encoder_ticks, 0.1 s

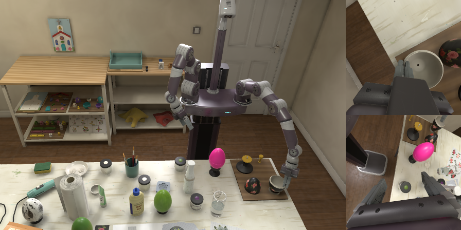R joints 39 2 26 132 48 43 -15, 289 -223 290, 18 51 -84, 87 31 38, 94. L joints 21 64 26 45 28 30 -84, 620 351 91, 35 -12 -93, -61 -78 -13, 6. Torso joints 914. Base. Camera 1679 -464 1407, -80 8 -59, 7 100 5
2486,2065,2348,3544,2598,2541,1874,94,2291,2779,2349,2560,2368,2391,1097,6,914,0,0,2048

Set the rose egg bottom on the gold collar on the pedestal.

2488,2065,2348,3545,2597,2541,1873,94,2290,2682,2401,2620,2398,2391,1031,6,914,0,0,2048
